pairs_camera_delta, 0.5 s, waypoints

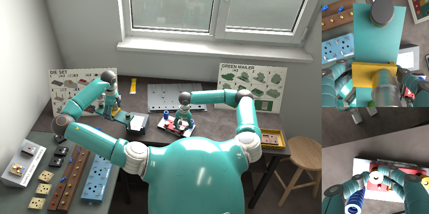R 126 126 1551, -1 73 69, -96 -19 18, 16, tips 0 -18 144, 12 13 145, -12 18 146. L -246 33 1388, 0 72 70, 44 -62 64, 65, tips 0 41 145, 12 -41 146, -12 -41 146. Base. Camera 1979, 1 -72 -69

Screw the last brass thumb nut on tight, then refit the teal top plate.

R: position x=+0 y=-3 z=+2 rotation rx=-0.6 ry=+46.7 rz=+44.2 grip=-14 thumb thumb_x=+0 thumb_y=+13 thumb_z=-5 index index_x=+0 index_y=-10 index_z=-4 middle middle_x=+0 middle_y=-13 middle_z=-4 | L: position x=+1 y=-3 z=-3 grip=-15 thumb thumb_x=+0 thumb_y=-46 thumb_z=-18 index index_x=+0 index_y=+40 index_z=-11 middle middle_x=+0 middle_y=+41 middle_z=-13 | base forward=+0 left=+0 turn_left=+0.0
